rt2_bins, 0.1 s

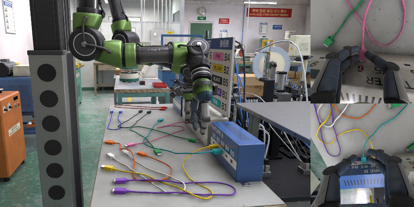R 382 -321 133, 1 -1 -100, 0 100 -1, 24, tips 0 -21 145, 12 20 147, -12 20 147. L 428 17 60, -1 -11 -99, 7 99 -11, 10, tips 0 14 144, 12 -14 146, -12 -13 146. Base. Camera 145 -1083 383, 12 97 -22, 99 -12 0

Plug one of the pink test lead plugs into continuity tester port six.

0 128 128 128 128 128 128 208 128 128 128 128 128 128 128 128 128 129 128 128 128 128 128 255 128 128 128 128 128 128 128 128 128 128 128 128
